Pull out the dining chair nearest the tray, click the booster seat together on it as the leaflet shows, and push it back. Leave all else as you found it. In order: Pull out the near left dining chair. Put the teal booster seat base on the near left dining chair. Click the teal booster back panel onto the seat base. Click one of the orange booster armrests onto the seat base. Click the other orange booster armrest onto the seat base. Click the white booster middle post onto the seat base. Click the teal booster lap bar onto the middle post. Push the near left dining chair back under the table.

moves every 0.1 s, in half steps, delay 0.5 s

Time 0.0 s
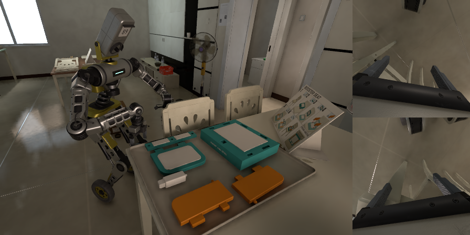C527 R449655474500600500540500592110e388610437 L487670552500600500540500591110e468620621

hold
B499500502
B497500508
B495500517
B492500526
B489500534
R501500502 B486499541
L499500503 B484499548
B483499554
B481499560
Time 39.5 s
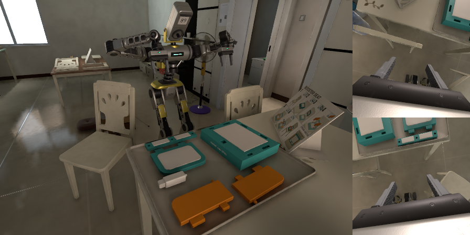C527 R477565531517593467411500454080e401533562 L599565595517593467412500453080e618536682

B560496419
B559496422
B558496424
B556496426
B553496429
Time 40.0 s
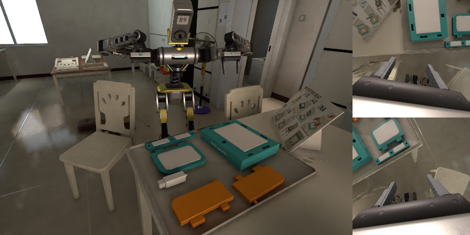C527 R451565509506593463401500484080e388533563 L586566531506593463401500484080e632536607

B550497433
B546498438
B543498442
B540498447
B536498452
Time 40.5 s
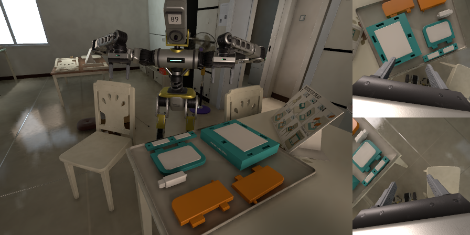C527 R421566497495593463401500514080e377533567 L558566479495593463401500513080e623536538

B532499457
R503500501 B528499463
L503500501 B524499469
R502500499500498500500 B519500475
B514500481
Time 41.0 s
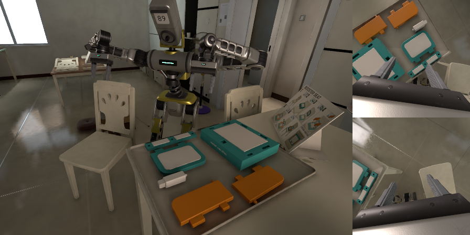C527 R397566494486593465406500535080e370533573 L526566446487593465406500535080e602536487

B509500487
R500500500 L503498501 B505500493
B501500501
B500500511
L501500502 B500500522
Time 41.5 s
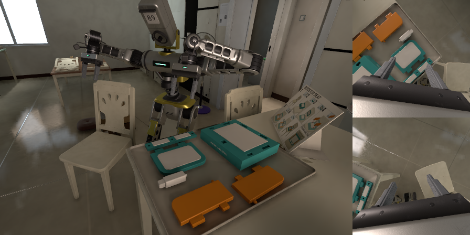C527 R384566495483593467411500546080e366533577 L506566431483593467411500546080e585536460

R501500497 B501500532
B501500541
L502500499 B501500550
B501500558
L503500501500498500500 B502500565
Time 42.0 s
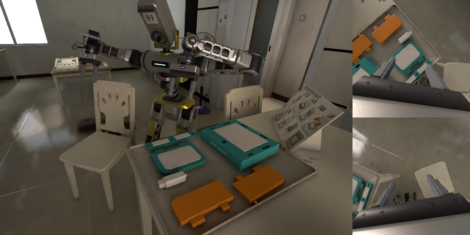C527 R384566493483593467411500546080e365533576 L507565430483593467411500546080e583536457

R502500499 B502500570
B501500575
B501500577
B502500579
B502500578
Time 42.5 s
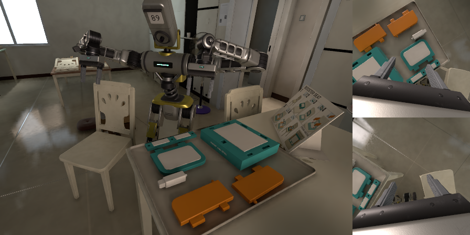C527 R396566473489593464404500528080e362533554 L528565434489593464404500529080e597537474

B501500577
R500498500 B501500574
B501500569
B501500563
B501500556
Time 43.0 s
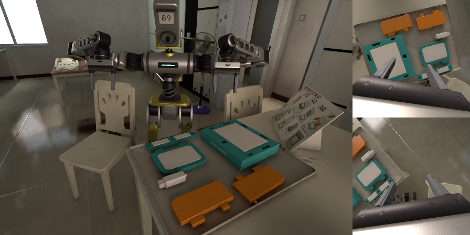C527 R422566448500593463400500500080e366533516 L560565449500593462400500499080e614537506

L500500500 B501500548
B501500539
R497500501 B501500530
L499500497 B501500520
B500500509
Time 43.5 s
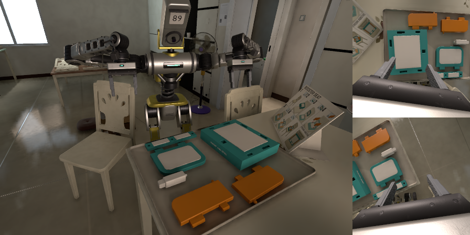C527 R451566433510593464404500473080e380533482 L583565470510593464404500473080e621537540

R498500499
L498500499
hold
L500500500500502500500
hold
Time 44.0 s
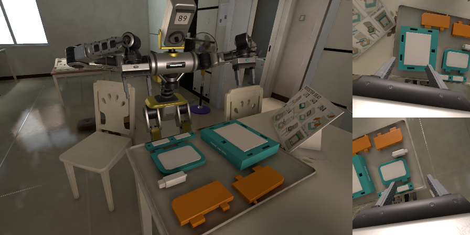C527 R465565428514593465407500462080e390533467 L592565481514593465408500462080e621537557

hold
hold
B500500502
B500500509
B500500521
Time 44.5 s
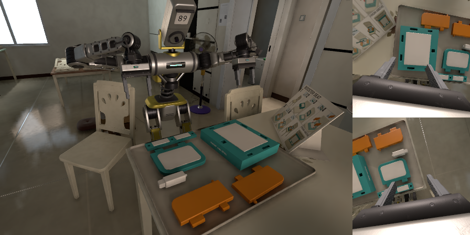C527 R464565429514593465407500462080e390533467 L592565481514593465407500463080e621536558

B500500534
R502500501 L502500501 B500500546
R503500499 L501500503 B500500556
B500500564
R502500501 B500500570
L502500501 B500500573
